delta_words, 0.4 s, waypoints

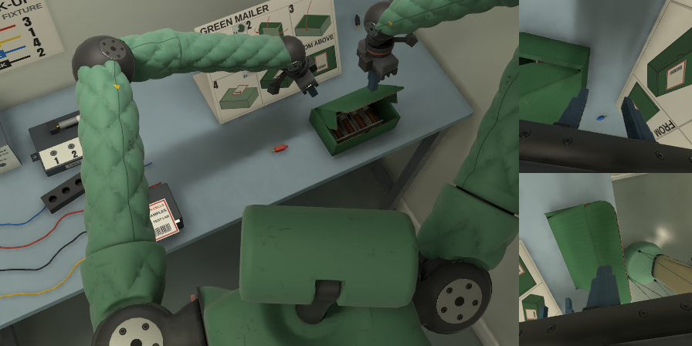R 365 1232 870, 10 98 -18, 45 -21 -87, 0. L 212 1336 938, 37 91 20, -45 0 89, 50. Base. Camera 2319, 5 90 44, 100 -6 0

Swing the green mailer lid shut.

R right 8 down 11 near 14 tipaway 1 ccw 3 tipleft 1 L right 7 down 4 away 4 B500500500
